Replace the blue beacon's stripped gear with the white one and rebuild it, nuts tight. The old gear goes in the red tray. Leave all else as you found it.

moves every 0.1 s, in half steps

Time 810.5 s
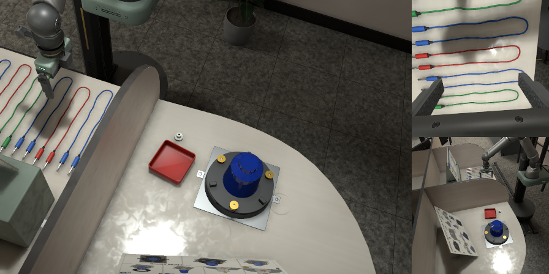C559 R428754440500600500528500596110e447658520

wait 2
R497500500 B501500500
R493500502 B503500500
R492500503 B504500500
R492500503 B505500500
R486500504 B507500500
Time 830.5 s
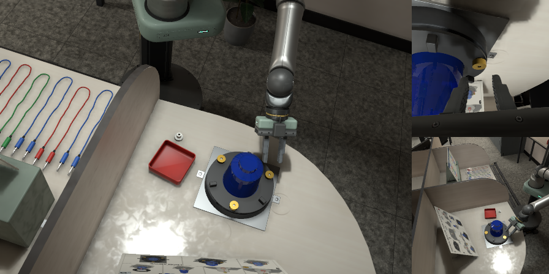C559 R585773394504572430600500506034e586711524

R500514467e496522469
R501506490e498506490
Re499496499
hold
hold
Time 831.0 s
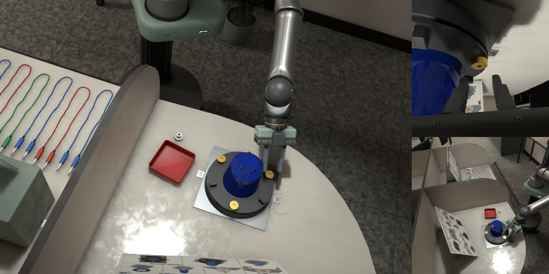C559 R585775390504571430600500507034e585713520

R500516500500500500495
R500534497
R500536497
R499526499
R495514487
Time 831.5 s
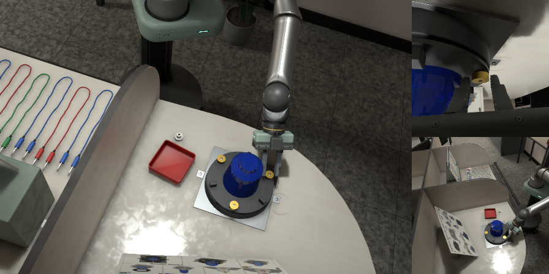C559 R585781390504571430600500506029e585716518

R491506481
R492500509e503500508
R493500537
R503500532500502500500
R513498509
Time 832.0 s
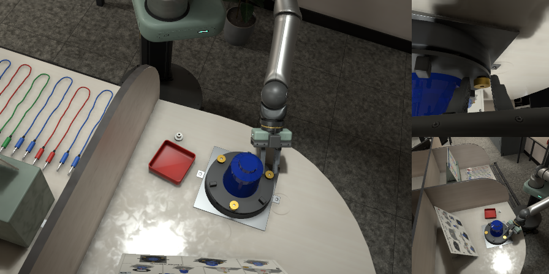C559 R584782393505571429600500506029e586715521

R517500478
R505500459
R496502469
R485502492
R484498523e505488518
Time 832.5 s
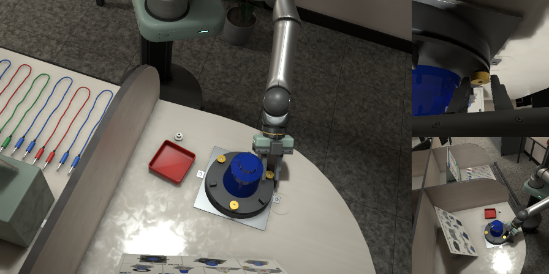C559 R584782387504571430600500506030e584717516

R492500541e512484538
R502500534e511496529
R515500508e506508511
R517502478
R506500457
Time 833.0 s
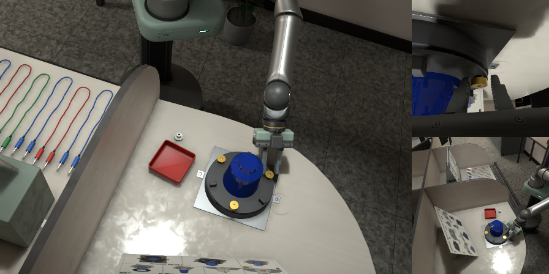C559 R585782391504571429600500505030e586717520

R497504465
R487502491
R484498523
R491498543
R503498532
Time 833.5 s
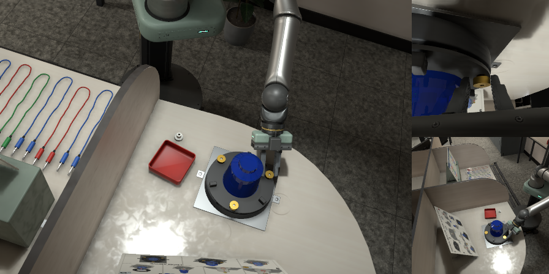C559 R584782392505571430600500506030e585714520

R515498508e506508514
R517502478e499522486
R506500457e490520464
R497504465e489508468
R487504491e494496489
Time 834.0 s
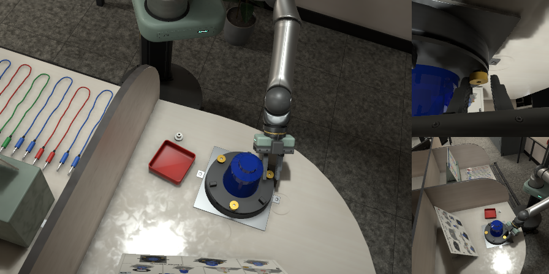C559 R585782387504571430600500506029e584718516

R484500523e504484517
R491500543e510478536
R503498532e508488529
R515498508e505504510
R517500478
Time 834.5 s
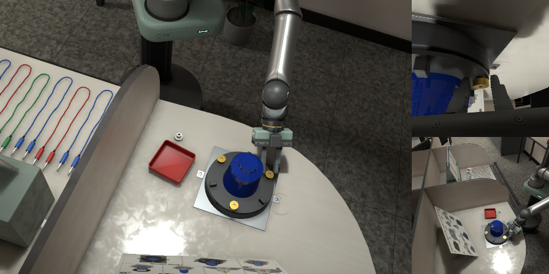C559 R585782393504571430600500506029e586715521

R506500457
R496506466
R487504491
R485498522
R491498543e510482536
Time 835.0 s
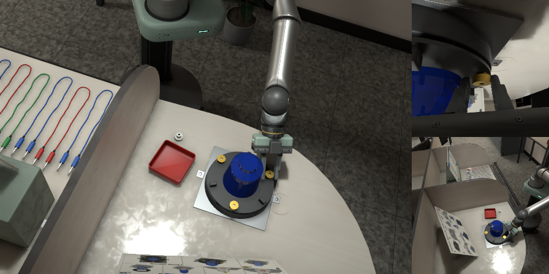C559 R584782389505571430600500506030e584715517

R502498534
R513500509
R517500478
R506500457
R497500465
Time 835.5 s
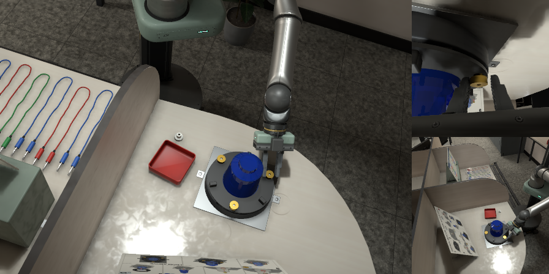C559 R585782388504571430600500505030e585717517

R485500489
R484500523e505486518
R491500543
R502500534
R513500509
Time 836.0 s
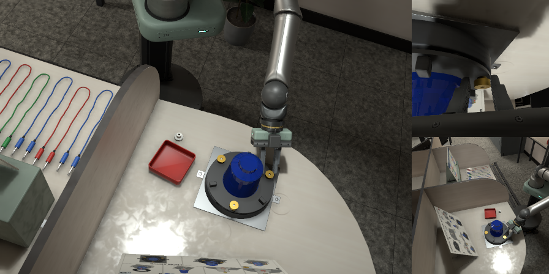C559 R584782393505571429600500506029e586714520

R517500478
R506500457
R497500465
R485500492
R483498522e504484520
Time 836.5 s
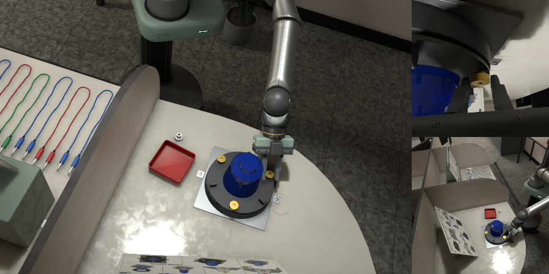C559 R584782387504571430600500506030e584716515

R491500543e512484538
R504500534
R515500511
R515502478
R506500457
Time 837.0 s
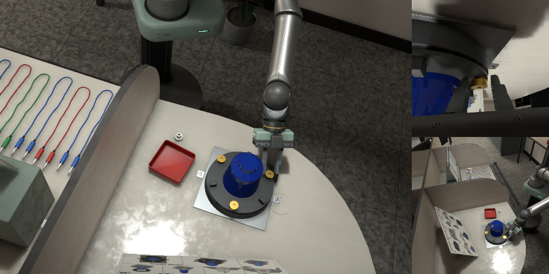C559 R585782391504571429600500506030e585715519

R496500466
R485500492
R484500523e504484520
R491500543e510482536
R503500532e510492531
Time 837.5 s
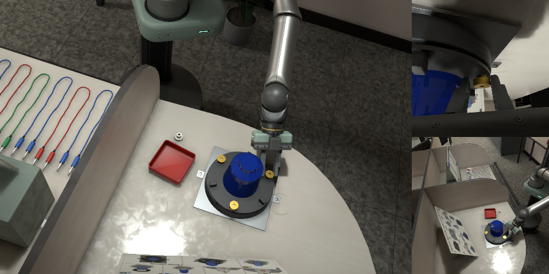C559 R584782392505571430600500506030e585713519

R513500509
R516500479
R508500459
R501502466
R496500486
